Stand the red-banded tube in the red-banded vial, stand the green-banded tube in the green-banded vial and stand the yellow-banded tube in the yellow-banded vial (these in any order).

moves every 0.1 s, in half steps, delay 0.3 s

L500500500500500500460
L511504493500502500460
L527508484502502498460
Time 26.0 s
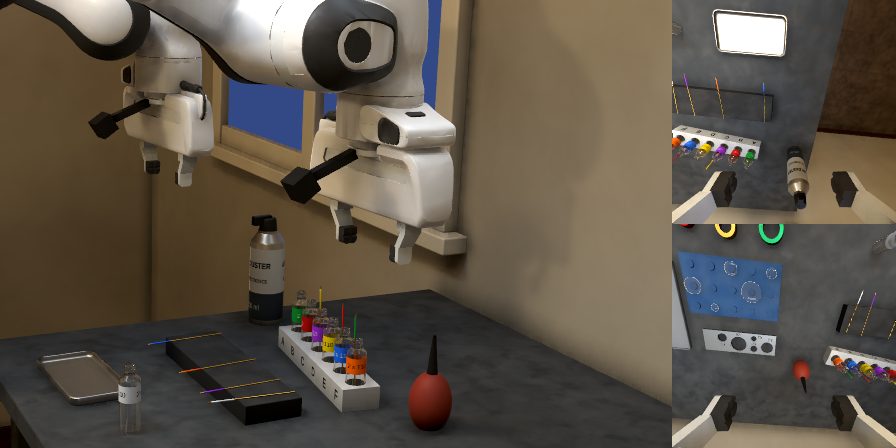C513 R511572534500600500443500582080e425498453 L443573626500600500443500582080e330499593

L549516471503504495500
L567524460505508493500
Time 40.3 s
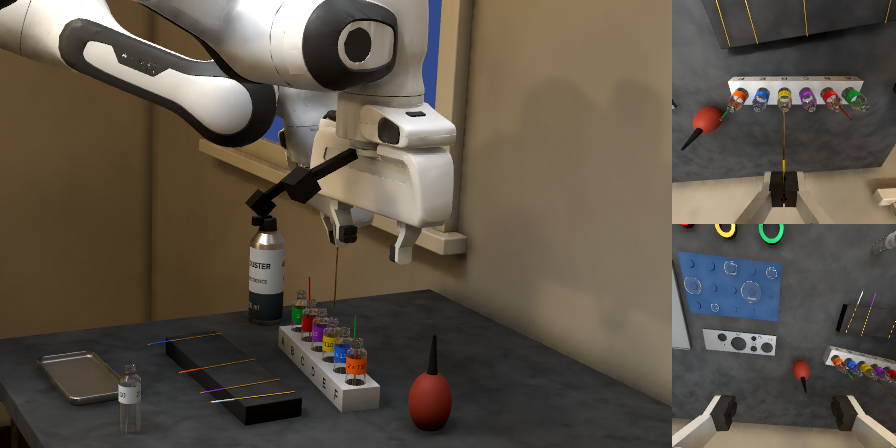C513 R511572534500600500443500582080e425498453 L503587599520598508464500593001e373528593

L498554500
L500566500
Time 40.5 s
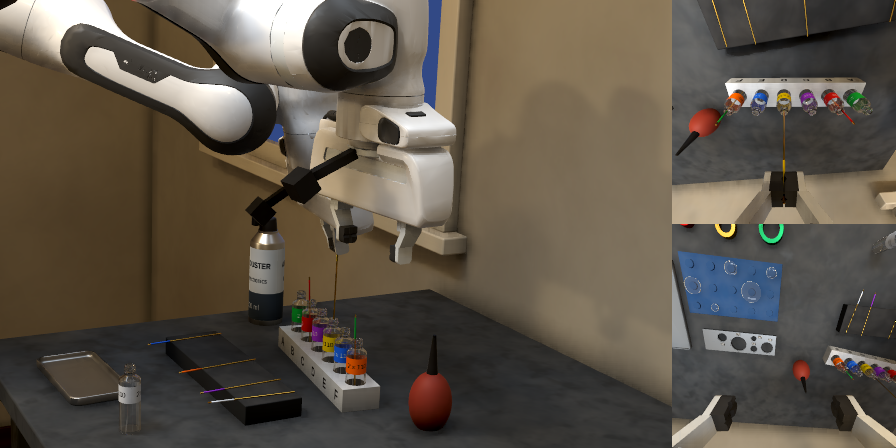C513 R511572535500600500443500582080e425498453 L503589599520598508464500593001e373528593

L500564500
L500552498
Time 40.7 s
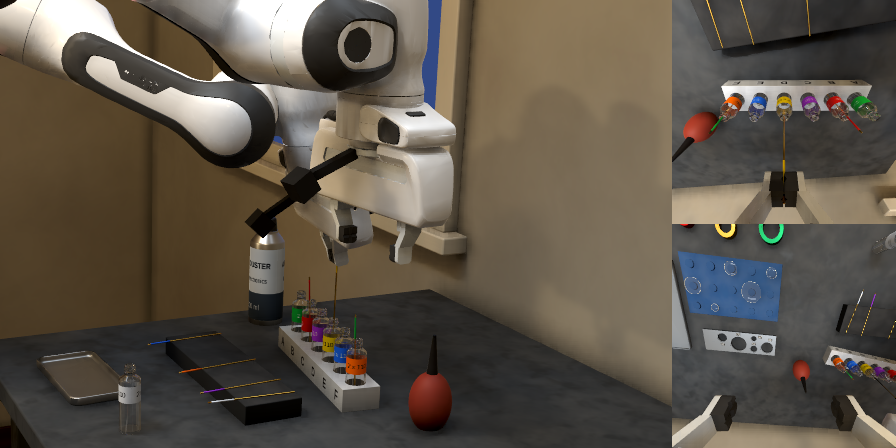C513 R511572534500600500443500582080e425498453 L503594599520598508464500593001e373529594

L500534500
L500514500500500498500
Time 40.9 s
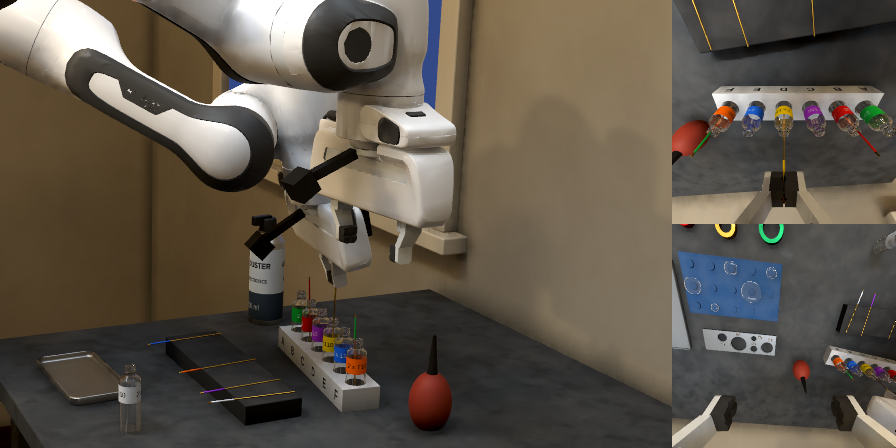C513 R511572534500600500443500582080e425498453 L503601599520598508464500593001e374530594

hold
L500500500
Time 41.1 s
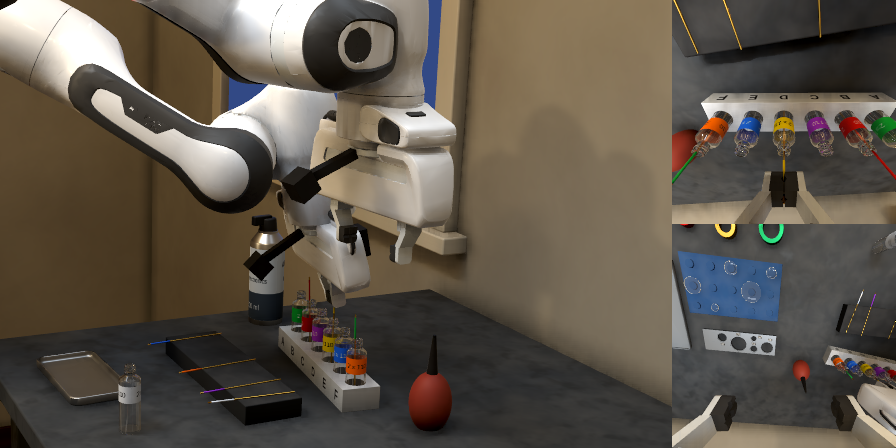C513 R511572535500600500443500582080e425498453 L503607599520598508464500593001e375532594

hold
L500500500500500500521
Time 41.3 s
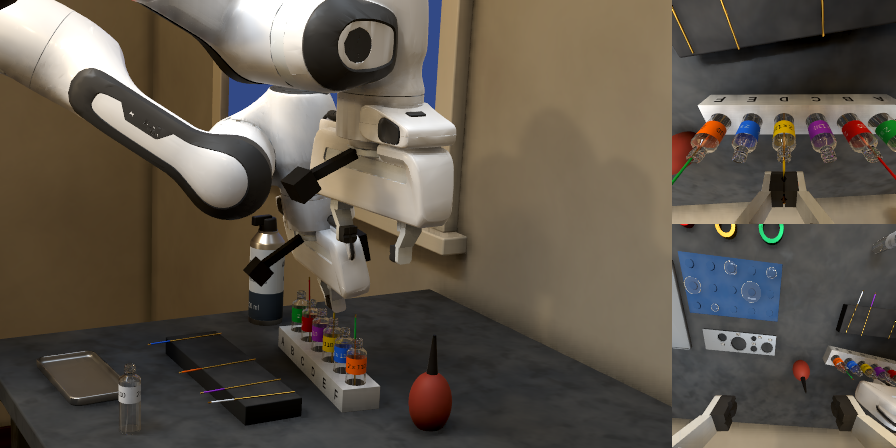C513 R511572535500600500443500582080e425498453 L503608599520598508464500593001e376532594

hold
hold
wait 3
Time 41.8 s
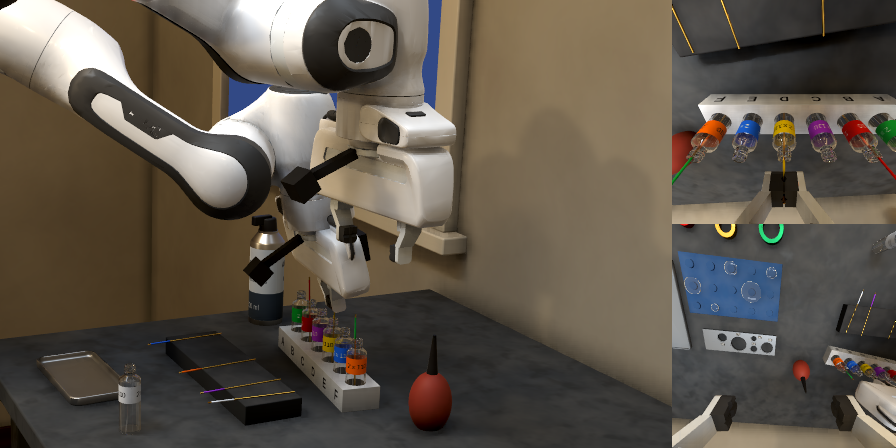C513 R511572534500600500443500582080e425498453 L503608599521598508464500593001e376532594

L500498500
L500482500
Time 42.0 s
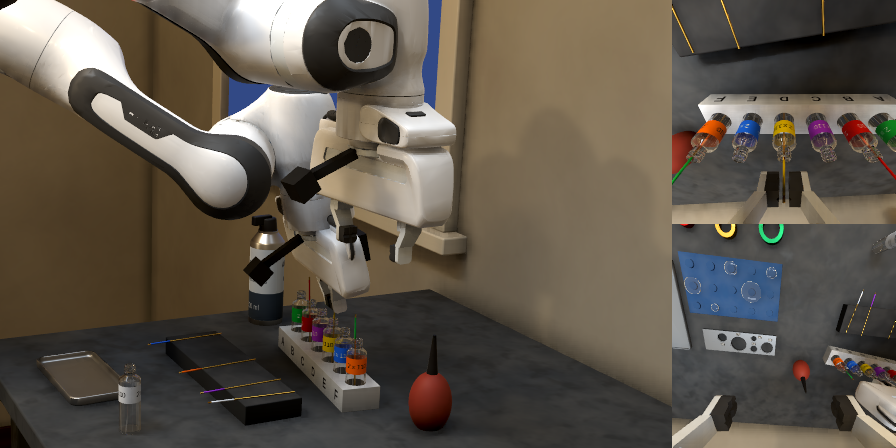C513 R511572535500600500443500582080e425498453 L503608599521598508464500593019e376532594

L501466496
L509454475
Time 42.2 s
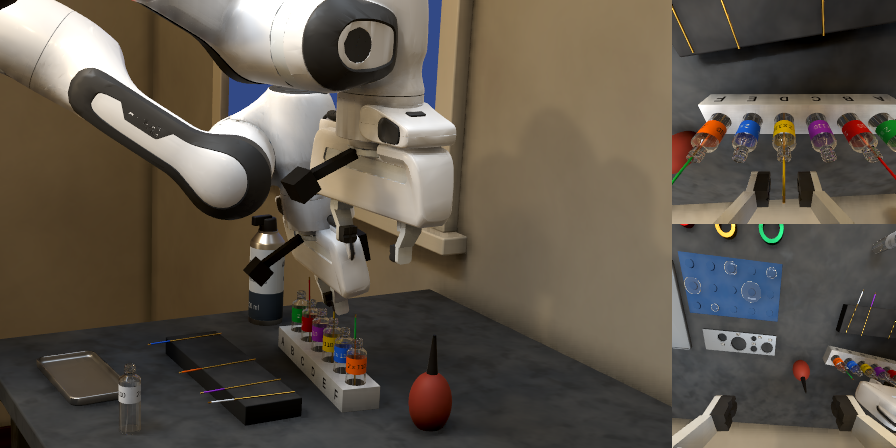C513 R511572535500600500443500582080e425498453 L503608599521598508464500593022e376532594

L518458451502500498500
L528476430
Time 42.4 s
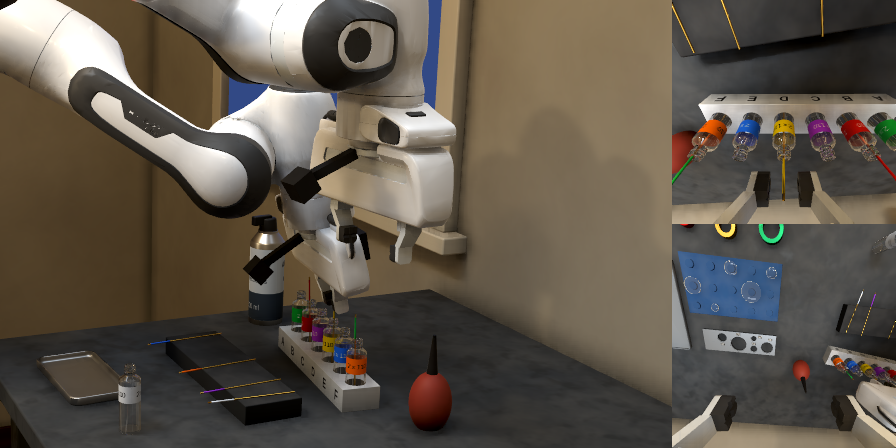C513 R511572535500600500443500582080e425498453 L503606599520598508464500593022e375532594

L529496426501500496500
L523506439501500496500
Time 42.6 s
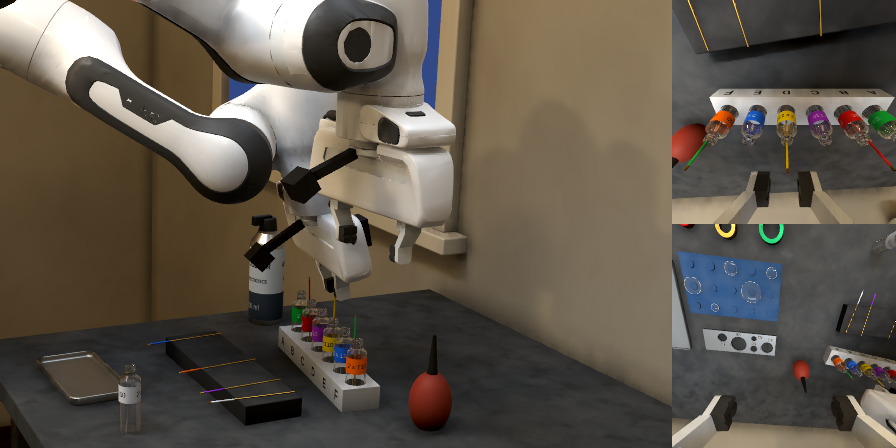C513 R511572534500600500443500582080e425498453 L503601598521598508464500593022e375531593

L516502460
L509500477502500498500
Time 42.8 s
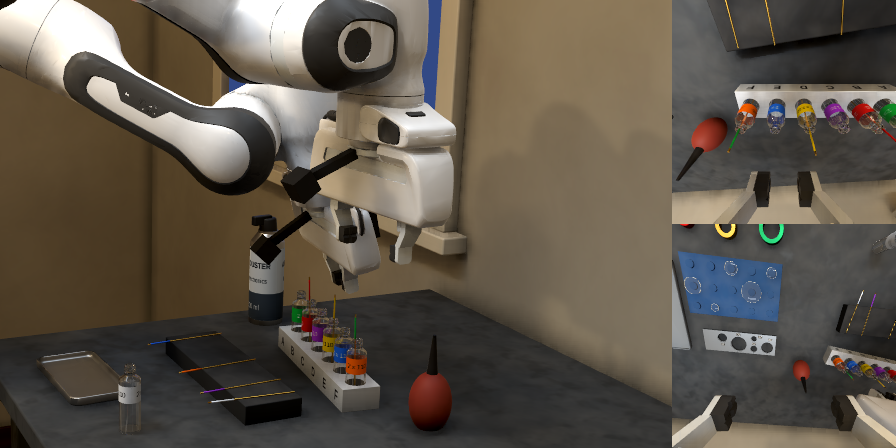C513 R511572534500600500443500582080e425498453 L506598590522597508464500593022e376533590

L504502489
hold
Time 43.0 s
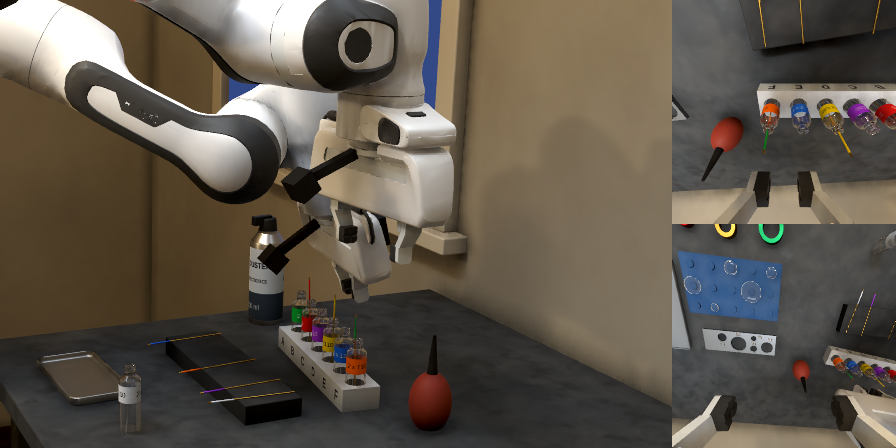C513 R511572535500600500443500582080e425498453 L509599583523597509464500593022e378536587

hold
L497512497
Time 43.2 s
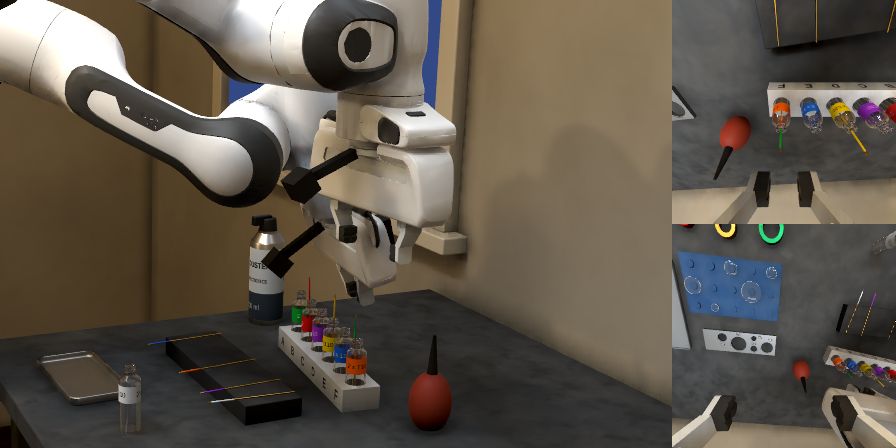C513 R511572534500600500443500582080e425498453 L510599580524597509464500593022e379537586

L494524493
L495538495
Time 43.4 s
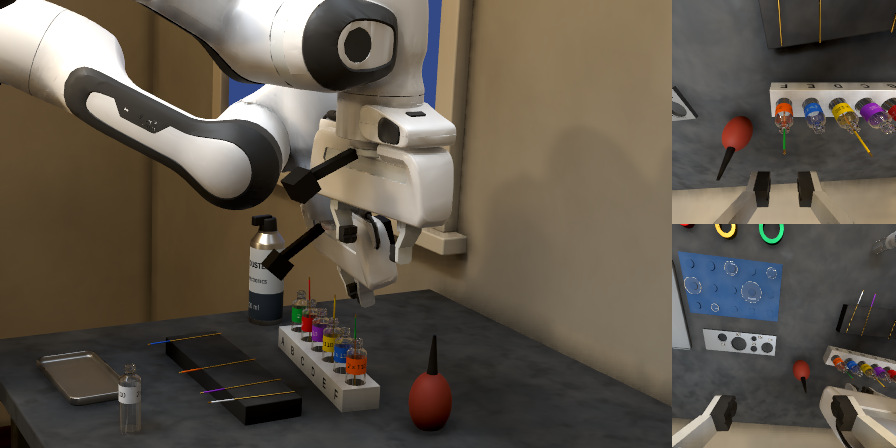C513 R511572534500600500443500582080e425498453 L510599580524597509464500593022e379537586

L498540498
L500534500
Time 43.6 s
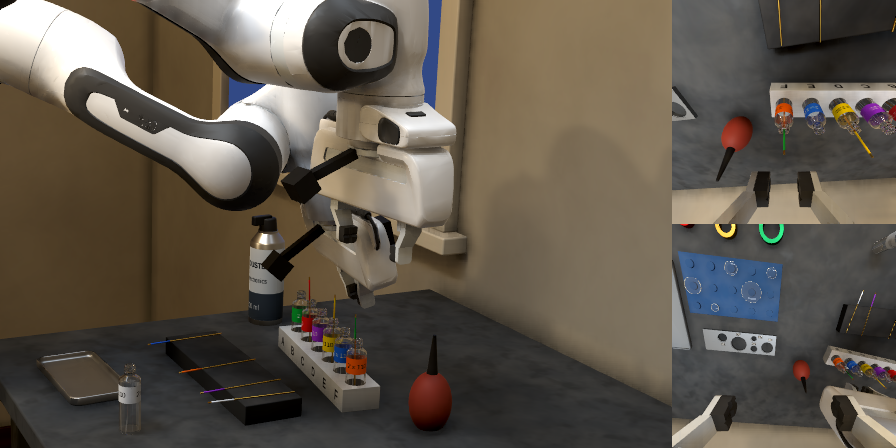C513 R511572534500600500443500582080e425498453 L510599580524597509464500593022e379537586

L500522500500500500478
L500510500
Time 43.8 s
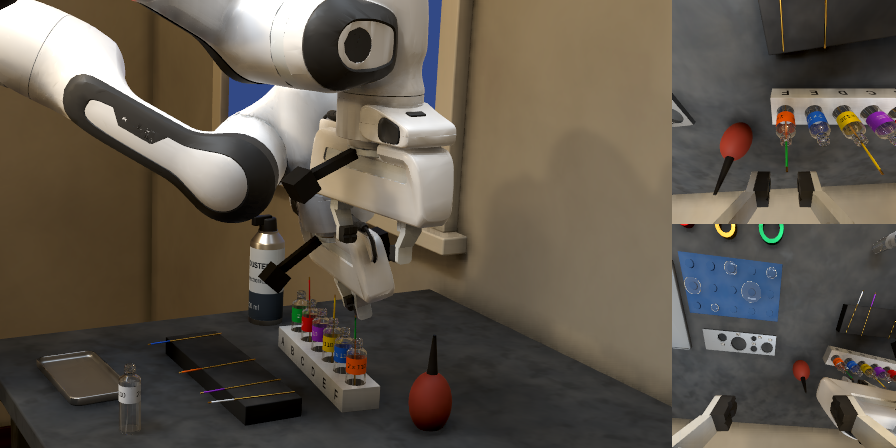C513 R511572534500600500443500582080e425498453 L509603579524597509464500593022e379537586

L500506500
hold
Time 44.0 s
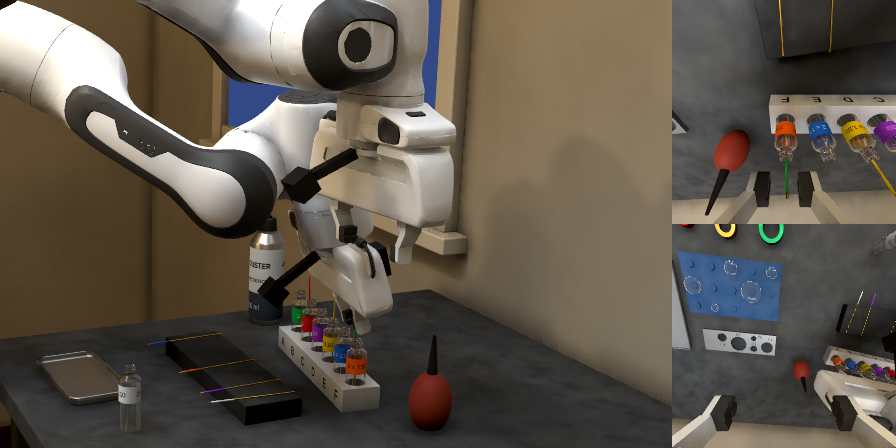C513 R511572535500600500443500582080e425498453 L509608579524597509464500593022e380538586

hold
hold
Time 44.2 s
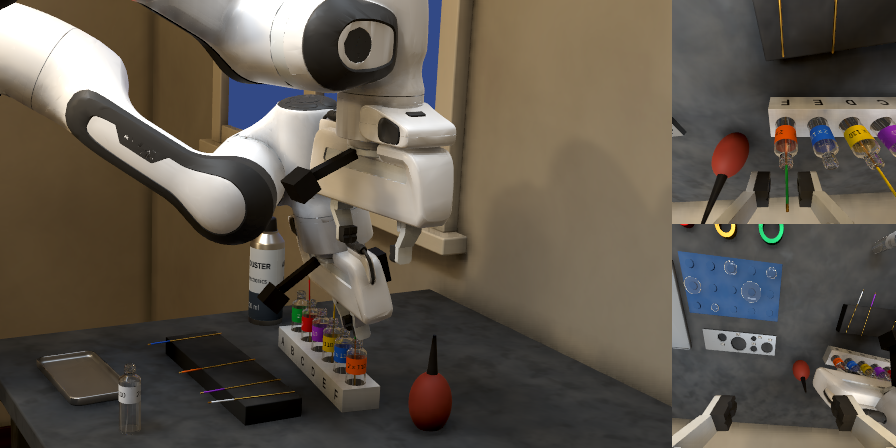C513 R511572535500600500443500582080e425498453 L509609579524597509464500593022e380538586

hold
hold
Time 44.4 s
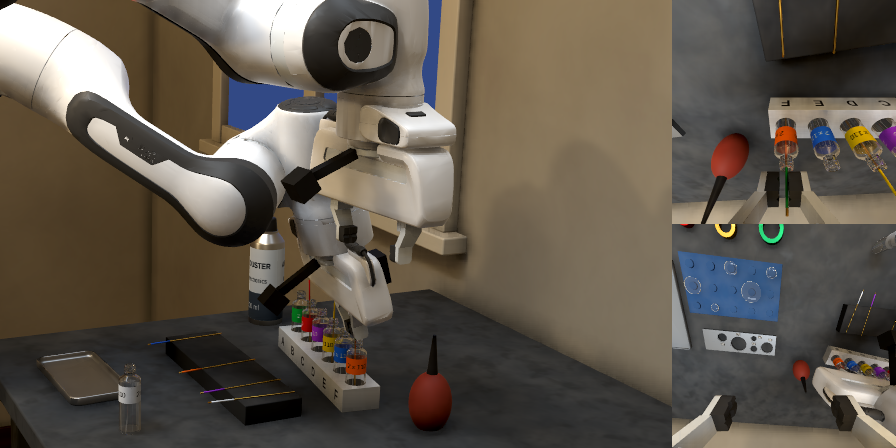C513 R511572534500600500443500582080e425498453 L509609579524597509464500593002e380539586

L500480500
L500458500
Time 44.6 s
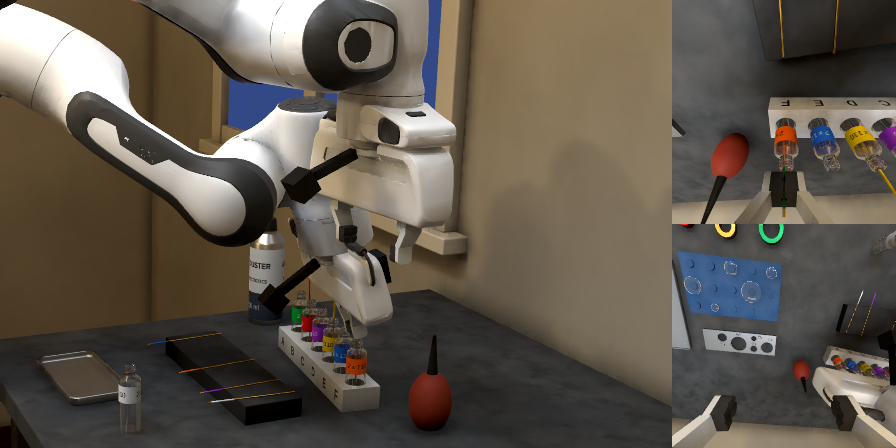C513 R511572534500600500443500582080e425498453 L509609579524597509464500593001e380539586

L500430500
L500418500
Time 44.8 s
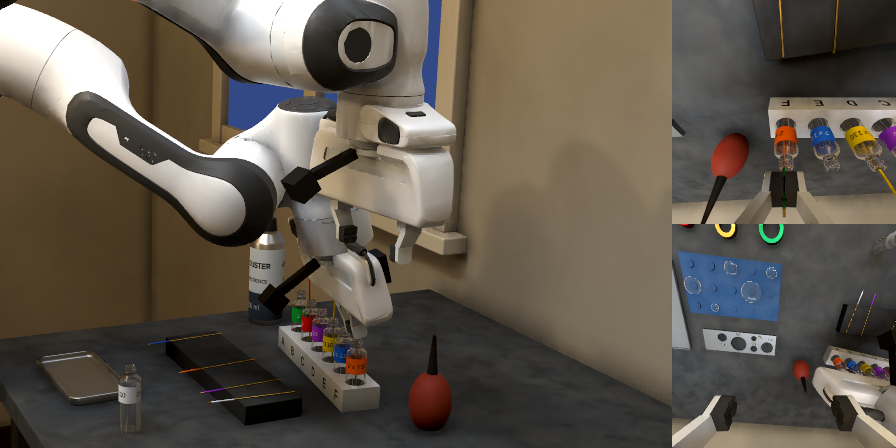C513 R511572534500600500443500582080e425498453 L509609579524597509464500593001e380539586

L500410502
L497410507
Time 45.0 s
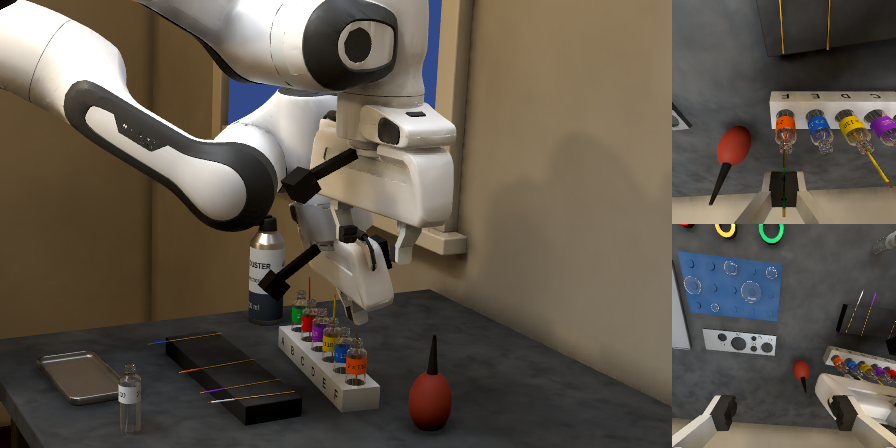C513 R511572534500600500443500582080e425498453 L509603579524597509464500593001e379537586

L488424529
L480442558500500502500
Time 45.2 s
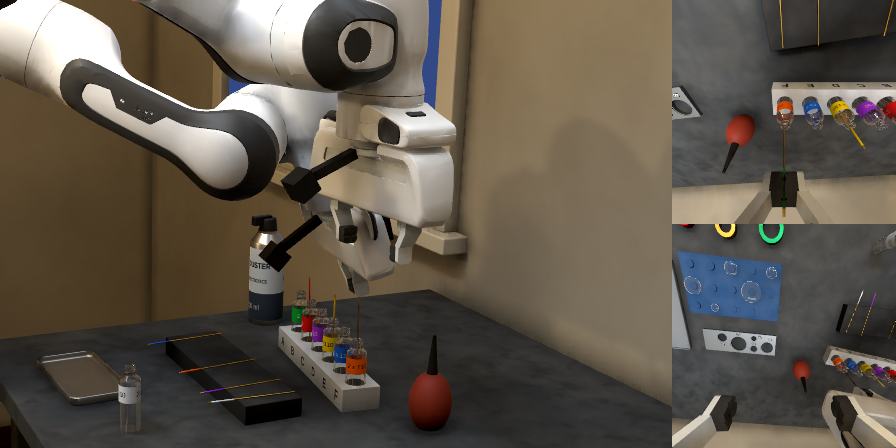C513 R511572534500600500443500582080e425498453 L509593579524597509464500593001e378535585

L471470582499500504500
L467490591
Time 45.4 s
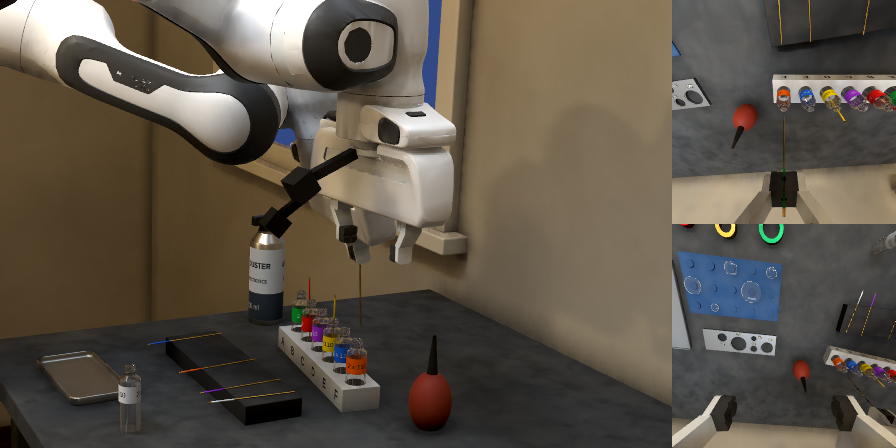C513 R511572535500600500443500582080e425498453 L509584580524597509464500593001e377533585

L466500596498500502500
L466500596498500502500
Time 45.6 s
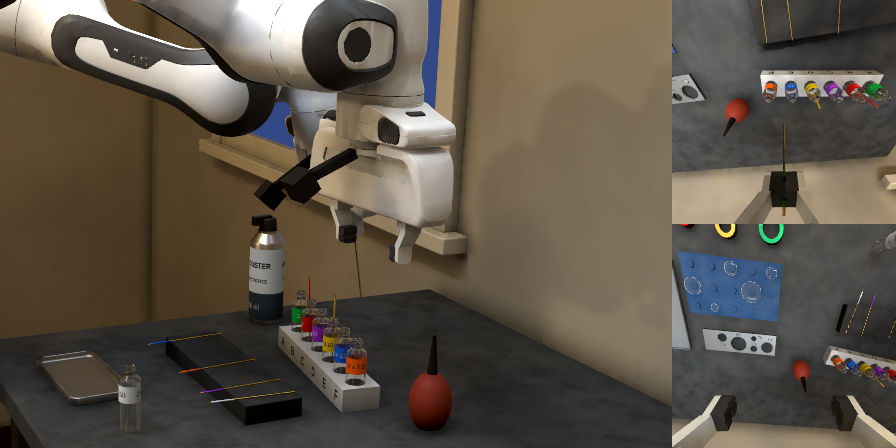C513 R511572535500600500443500582080e425498453 L506578588524597510464500593001e374530587

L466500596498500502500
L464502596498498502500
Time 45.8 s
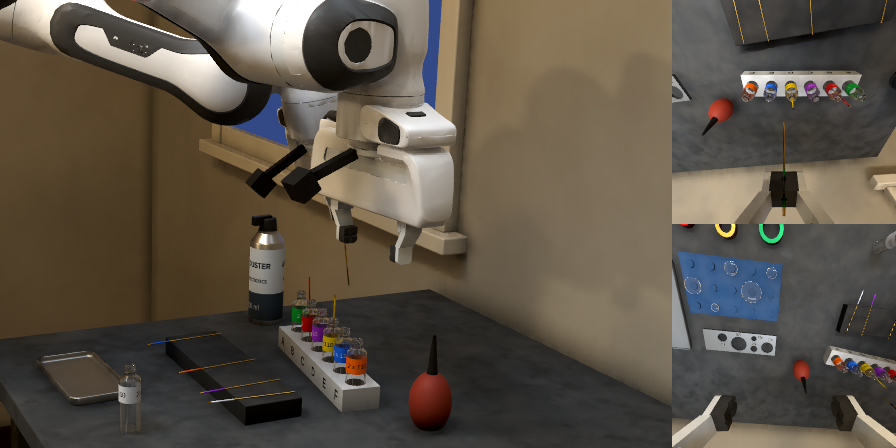C513 R511572534500600500443500582080e425498453 L502578598523597509464500593001e371526591

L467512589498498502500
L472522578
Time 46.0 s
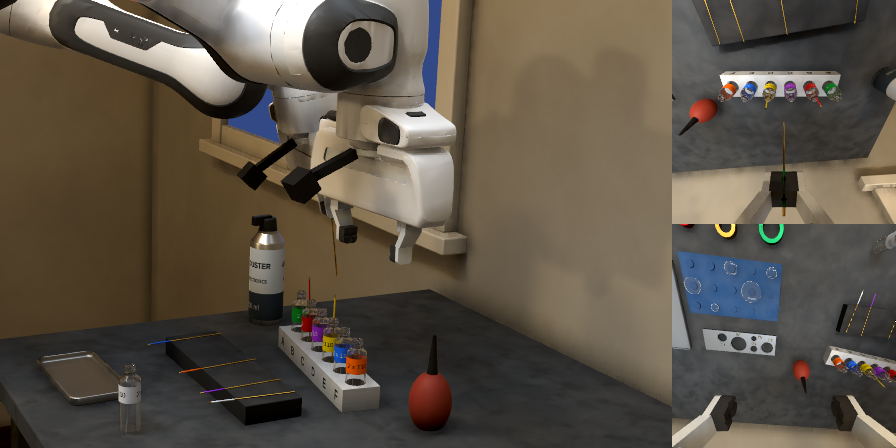C513 R511572534500600500443500582080e425498453 L499578609522597508465500594001e368523595

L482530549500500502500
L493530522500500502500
